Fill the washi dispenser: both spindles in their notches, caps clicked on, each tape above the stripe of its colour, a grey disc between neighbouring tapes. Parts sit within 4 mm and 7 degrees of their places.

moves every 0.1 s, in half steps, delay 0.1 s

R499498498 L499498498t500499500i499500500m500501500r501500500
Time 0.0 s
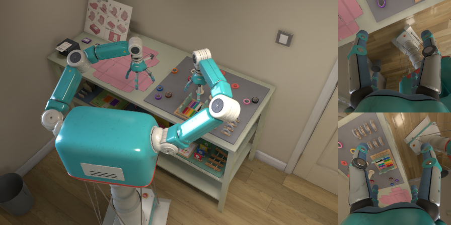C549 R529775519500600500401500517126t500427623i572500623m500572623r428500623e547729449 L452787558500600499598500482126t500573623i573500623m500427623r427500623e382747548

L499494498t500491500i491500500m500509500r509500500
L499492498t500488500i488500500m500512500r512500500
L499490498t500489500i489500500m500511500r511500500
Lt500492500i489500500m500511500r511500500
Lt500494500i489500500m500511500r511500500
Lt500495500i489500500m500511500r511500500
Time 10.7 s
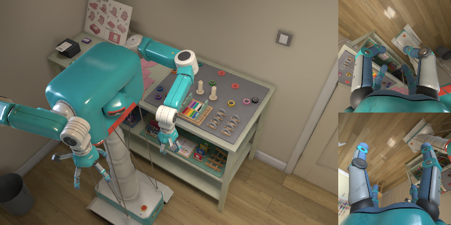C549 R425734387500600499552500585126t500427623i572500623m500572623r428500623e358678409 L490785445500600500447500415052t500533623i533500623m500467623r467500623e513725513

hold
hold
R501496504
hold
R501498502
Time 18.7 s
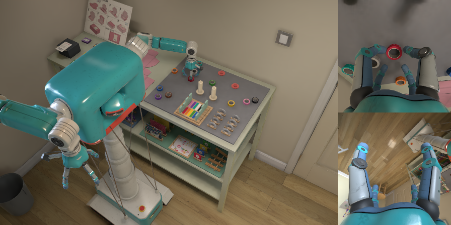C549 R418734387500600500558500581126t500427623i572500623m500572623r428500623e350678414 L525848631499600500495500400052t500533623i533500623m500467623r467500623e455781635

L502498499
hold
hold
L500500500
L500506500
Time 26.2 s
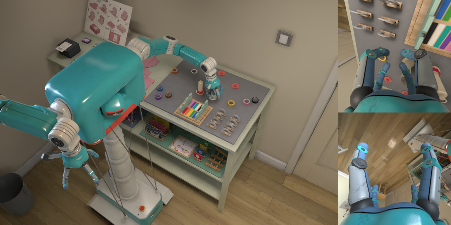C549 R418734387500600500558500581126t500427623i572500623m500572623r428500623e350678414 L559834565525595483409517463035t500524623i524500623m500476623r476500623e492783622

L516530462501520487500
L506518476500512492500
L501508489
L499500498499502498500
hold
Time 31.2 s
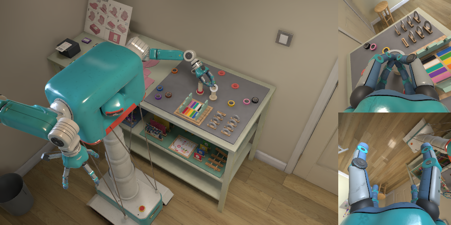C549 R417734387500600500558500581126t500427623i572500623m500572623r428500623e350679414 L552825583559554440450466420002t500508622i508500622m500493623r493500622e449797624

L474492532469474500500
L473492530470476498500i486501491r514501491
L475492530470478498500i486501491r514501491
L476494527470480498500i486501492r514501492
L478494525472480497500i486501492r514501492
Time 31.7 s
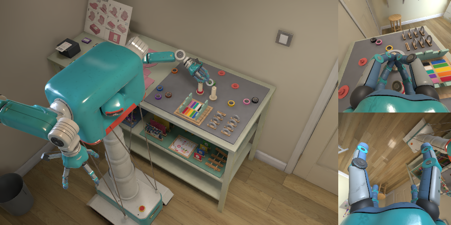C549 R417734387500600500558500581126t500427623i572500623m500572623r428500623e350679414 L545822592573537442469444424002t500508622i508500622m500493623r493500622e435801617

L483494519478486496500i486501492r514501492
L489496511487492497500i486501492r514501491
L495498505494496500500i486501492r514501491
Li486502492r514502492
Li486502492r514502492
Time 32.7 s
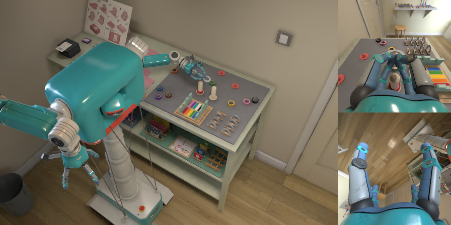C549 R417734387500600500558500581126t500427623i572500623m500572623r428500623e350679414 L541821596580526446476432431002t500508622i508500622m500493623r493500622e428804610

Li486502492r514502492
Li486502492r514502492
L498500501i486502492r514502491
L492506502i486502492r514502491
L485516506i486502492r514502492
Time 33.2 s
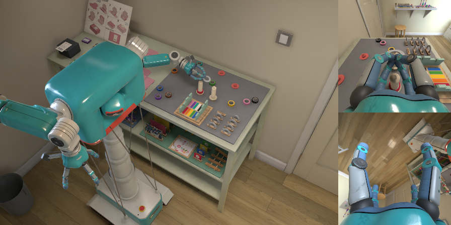C549 R417734387500600500558500581126t500427623i572500623m500572623r428500623e350679414 L541822596580526446476432431002t500508622i508500622m500493623r493500622e428804610

L477526515499498498500i486502492r514502492
L472532520i486502492r514502492
L476530517500500500500i486502492r514502492
L483526513i486502492r514502492
L488520508i486502492r514502492
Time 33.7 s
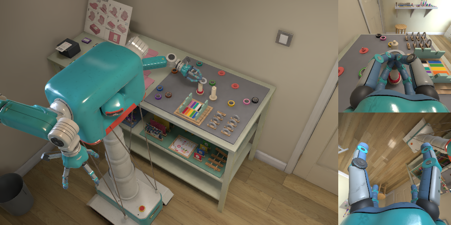C549 R417734387500600500558500581126t500427623i572500623m500572623r428500623e350679414 L536829600580525446476432431002t500508622i508500622m500493623r493500622e425805606

L491516505i486502492r514502492
L495512504i486502492r514502492
L497510503i486502491r514502491
L501508502i486502491r514502491
L500508500t500492495i489502494m500511494r511502494
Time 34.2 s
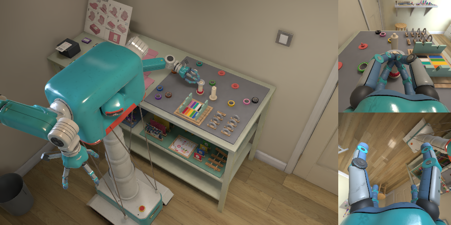C549 R417734387500600500558500581126t500427623i572500623m500572623r428500623e350679414 L533833601580526446476432431002t500508622i508500622m500493622r493500622e425806604

L498506501t500497498i496501498m500504498r504501498
L496504501t500501500i501500500m500499500r499500500
L495506504t500502500i502500500m500498500r498500500
L495510504t500503500i503500500m500497500r497500500
L495520504
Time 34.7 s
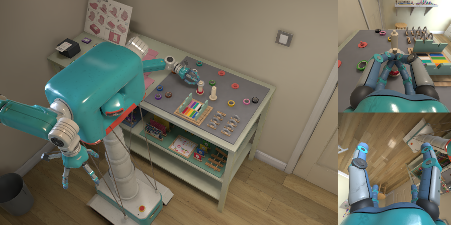C549 R417734387500600500558500581126t500427623i572500623m500572623r428500623e350679414 L533835601580526446476432431005t500510623i510500623m500491623r491500623e425807604

L496532501
L498540501
L500542500
L500536500m500499500r499500500
L500528500i501500500m500498500r498500500
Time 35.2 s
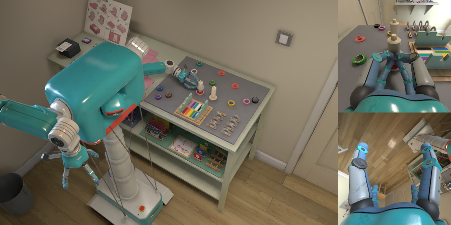C549 R417734387500600500558500581126t500427623i572500623m500572623r428500623e350679414 L532845602580525446476432431010t500512623i512500623m500489623r489500623e427809601

L500516500t500501500
hold
hold
L500498500
Lm500497501
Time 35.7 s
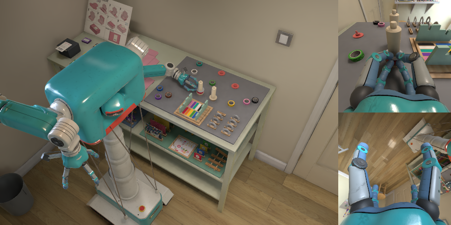C549 R417734387500600500558500581126t500427623i572500623m500572623r428500623e350679414 L532849602580526446476432431010t500513623i513500623m500489622r487500623e429810600

hold
L499498502
L493498506m500496501
L486496508m500499500
L473494508504502501500
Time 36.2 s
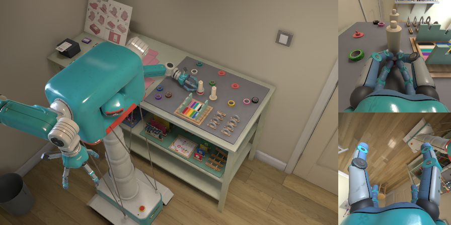C549 R418734387500600500558500581126t500427623i572500623m500572623r428500623e350679414 L531849602580526446476432431013t500513623i513500623m500486623r487500623e428810600

L463490502511504503500t500508500i508500500m500494500r492500500
L454486492520504505500t500516500i516500500m500485500r484500500
L451484487528506505500t500519500i519500500m500481500r481500500
L451484489533508507500
L457488495534508511500m500492500e454468507
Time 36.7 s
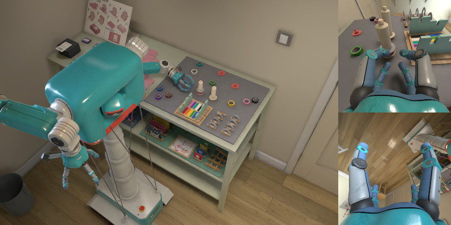C549 R418734387500600500558500581126t500427623i572500623m500572623r428500623e350679414 L523847602578534447476439425032t500523623i522500623m500478623r478500623e418805600

L466492505535506513500
L475496515533504514500
L480498524531504516500
L484500533531504521500
L486504539529502523500
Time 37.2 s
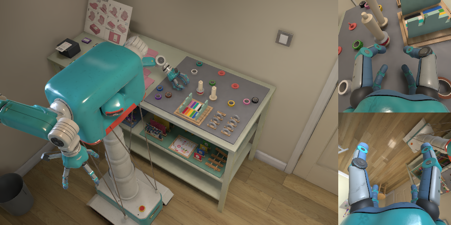C549 R417734387500600500558500581126t500427623i572500623m500572623r428500623e350679414 L513846603570557458476463410053t500533623i533500623m500467623r467500623e409796605

L488504547528502525500
L490504553526502526500
L489504557525502528500
L489504559523500529500
L489504563521500531500
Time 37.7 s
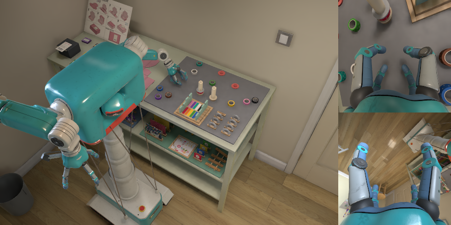C549 R417734387500600500558500581126t500427623i572500623m500572623r428500623e350679414 L508848618551583476480484403053t500533623i533500623m500467623r467500623e412788617

L486502568517500533500e539474543
L484500571517502533500e540474541
L483500571515502533500
L479498572515502533500
L477496573514502534500
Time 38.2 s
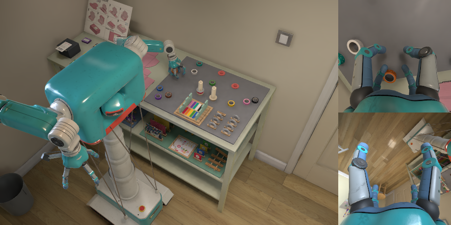C549 R417734387500600500558500581126t500427623i572500623m500572623r428500623e350678414 L504849636523597491483495402053t500533623i533500623m500467623r467500623e422781629

L478496564512502530500
L484496548508502523500
L489498528506502513500
L495498512
hold
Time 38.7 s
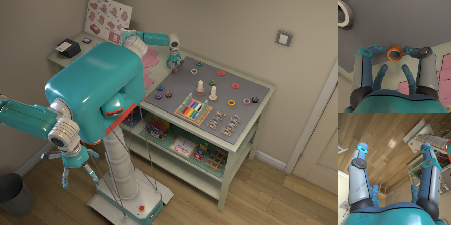C549 R418734387500600500558500581126t500427623i572500623m500572623r428500623e350678414 L498849651501600499481500402053t500533623i533500623m500467623r467500623e431773636

hold
L500498500
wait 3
L500506500
L499516502t500498500i498500500m500502500r502500500
L499526502t500494499i490500498m500510498r510500498
L501530502t500498500i498500500m500503500r503500500e506524490
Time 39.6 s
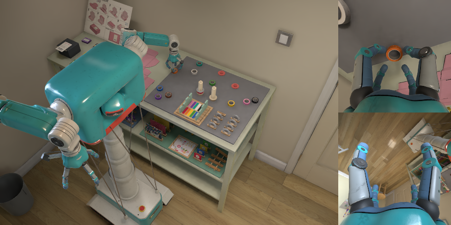C549 R417734387500600500558500581126t500427623i572500623m500572623r428500623e350678414 L498851652500600500481500402052t500533623i533500623m500467623r467500623e432774636

L500524500t500496501i496500501m500504501r504500501
L500514500t500497501i498500501m500503501r503500501
L500506500500498500500t500496500i496500500
Lt500495498i492500497m500508497r508500497
Lt500484494i478500490m500522490r522500490
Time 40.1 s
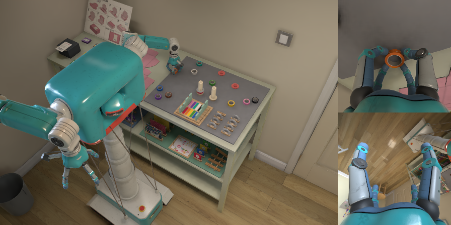C549 R417734387500600500558500581126t500427623i572500623m500572623r428500623e350679414 L498856652500600500482500402039t500527623i526500623m500474623r474500623e433778634

Lt500481491i473500486m500527486r527500486
L500496500t500479490i471500484m500529484r529500484
L500488500t500481490i472500485m500527485r528500485
L501476498500502500500t500482492i474500487m500526487r526500487
L513464488500504500500t500483493i475500488m500524488r525500488
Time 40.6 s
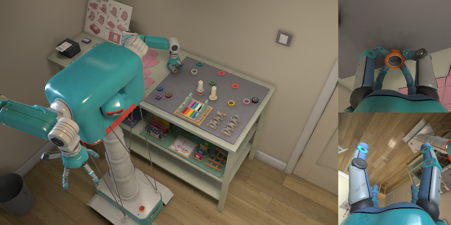C549 R417734387500600500558500581126t500427623i572500623m500572623r428500623e350679414 L498856652500600500482500402034t500524622i524500622m500477622r477500622e432778634

L530458473499506502500t500484493i476500488r524500488
R500498500 L549462453499508502500i477500489m500523489
L565470436499510502500t500485493m500522489r523500489e552506506
L571472426499514504500i478500490m500521490r522500490e564512505
L572470424499516504500t500486494i479500490r521500490e569508503
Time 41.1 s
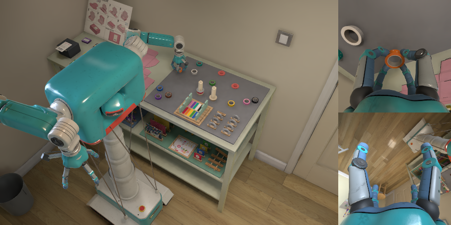C549 R417734387500600500558500581126t500427623i572500623m500572623r428500623e350678414 L508847643498600499476499403034t500524622i524500622m500477622r476500622e439775637

L567464421499520502500e569502503
L563458420498522501500e569498502
L555452420498524501500e562498499
L553446421499524498500
L549446422501524496500
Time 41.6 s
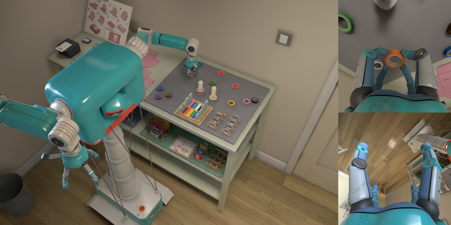C549 R417734387500600500558500581126t500427623i572500623m500572623r428500623e350678414 L524838624496600499460498408034t500525622i524500622m500477622r476500622e458776638

L545450431501522496500i480500491m500520491
L535462449499516496500
L522476469499510496500
L510488485
hold
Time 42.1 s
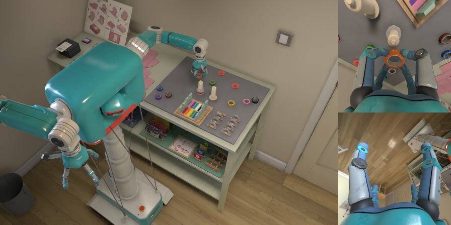C549 R418734387500600500558500581126t500427623i572500623m500572623r428500623e350678414 L536826606500600500443500418034t500525622i524500622m500477622r476500622e471773637

hold
hold
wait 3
L500500494
L503502487
L506506478
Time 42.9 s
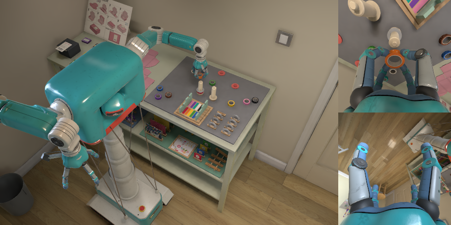C549 R417734387500600500558500581126t500427623i572500623m500572623r428500623e350678414 L537826605500600500443500418034t500525622i524500622m500477622r476500622e472773636

L506512471501500502500
L504516476
L502516485e506516490
L500516494e500516492
L499518498
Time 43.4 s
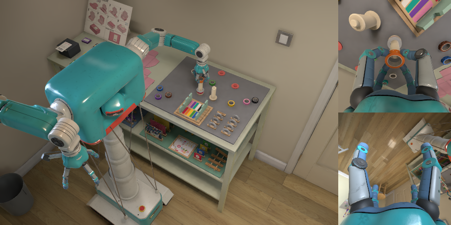C549 R418734387500600500558500581126t500427623i572500623m500572623r428500623e350678414 L538830599499600500443500418034t500525622i524500622m500477622r476500622e476776634

L498526501
L500532500
L500542500
L501548502
L501546502
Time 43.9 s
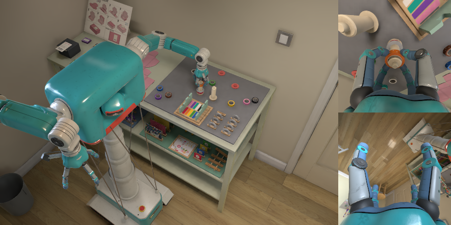C549 R417734387500600500558500581126t500427623i572500623m500572623r428500623e350678414 L538838598499600500443500418034t500525622i524500622m500477622r476500622e475779632

L500538500t500490496i485500494m500515494r516500494
L498524501t500496498i495500498m500505498r506500498
L498512501t500501500i501500500m500499500r499500500e496512495
L500504500t500502500i502500500m500498500r498500500
L500500500t500503500i503500500m500497500r497500500
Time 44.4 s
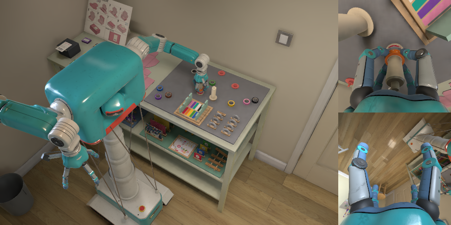C549 R417734387500600500558500581126t500427623i572500623m500572623r428500623e350678414 L538847599499600500443500418037t500526622i525500622m500475623r475500623e475783630

Lt500503500i503500500m500497500r497500500
hold
L500494500t500502500i502500500m500497500r497500500
L500480500i502500500m500497500r497500500
L500460500t500501500
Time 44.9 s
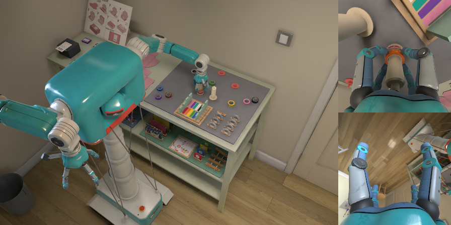C549 R417734387500600500558500581126t500427623i572500623m500572623r428500623e350678414 L538847599499600500443500418044t500529623i529500623m500472623r471500623e475783630

L498432501501502498500
L499412496m500499500e502470516
L501418481499508496500t500501500i501500500
L503440466496518493500t500497500i497500500m500503500r504500500
L511468449495526489500m500504500
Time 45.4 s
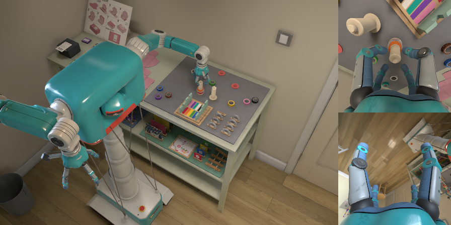C549 R417734387500600500558500581126t500427623i572500623m500572623r428500623e350678414 L538830597502600500440501420048t500530623i530500623m500469623r469500623e476777633

L520490436494532485500r504500500
L529504432493534483500t500496500i496500500m500504500r504500500
L535510432493534483500i495500499m500505499r506500499
L540518429493534483500t500486495i480500492m500521491r521500491e533528470
L544524426495534481500t500498500i496500499m500504499r505500499
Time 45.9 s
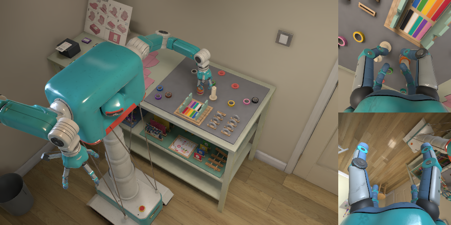C549 R417734387500600500558500581126t500427623i572500623m500572623r428500623e350678414 L545828580514599493421507440037t500525623i526500622m500475623r475500623e482778631

L544530421497534480500t500489495i484500493m500516493r516500493
L542534420497532480500t500506503i509500505m500490505r489500505
L531536417497532480500i509500504
L518536416497530480500e519540455
L508528433498524484500r494500501e509536464
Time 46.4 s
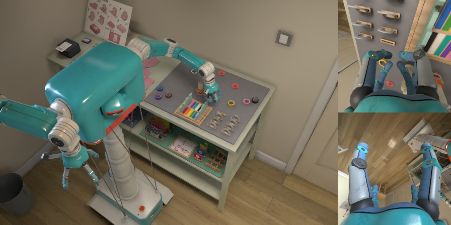C549 R418734387500600500558500581126t500427623i572500623m500572623r428500623e350678414 L556837559527595483408520466027t500521622i519500622m500481622r481500622e492786620

L502518456499516490500m500498500r498500500
L498506480t500501500
L498500492499502498500
hold
hold
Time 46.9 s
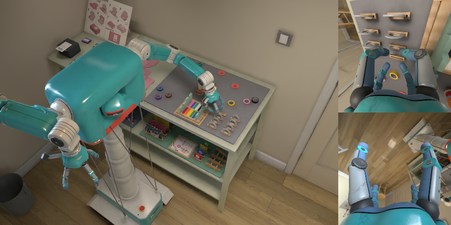C549 R418734387500600500558500581126t500427623i572500623m500572623r428500623e350679414 L558842548533592479406528478036t500525623i524500623m500476623r476500623e494791614

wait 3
L501500502t500499500i498500500m500502500r502500500
L502504499t500495499i493500498m500507498r507500498
L504510499t500495500i495500500m500505500r505500500
L505514496t500495500i496500500m500504500r504500500
L505514496500498500500t500496501i497500501m500503501r503500501
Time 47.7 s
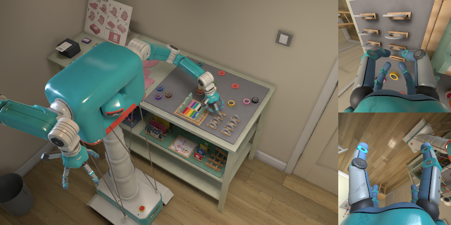C549 R417734387500600500558500581126t500427623i572500623m500572623r428500623e350679414 L558843548533592478407528478028t500521623i520500622m500480622r480500622e494792614

L503514497t500496500i496500500m500504500r504500500
L503514497t500495500i496500500m500504500r504500500
L503512497t500495500i495500500m500505500r505500500
L504508499t500495500i496500500m500504500r505500500
L504504499t500495500i495500500m500505500r505500500
